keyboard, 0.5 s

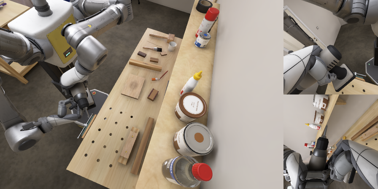R -218 526 269, 24 -15 96, 85 51 -13, 0, tips 23 48 87, 18 52 135, 6 47 80, -11 43 71. L -234 532 306, 0 100 0, 93 0 38, 25, tips 14 -24 133, 28 -65 135, 6 -66 136, -12 -58 130. Camera 1054, 9 87 48, 99 -10 0

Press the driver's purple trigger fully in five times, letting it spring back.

R> d7 f1 s13 index 0 -1 0 L> d1 s1 x15 thumb 0 -1 0 ring 0 1 -1
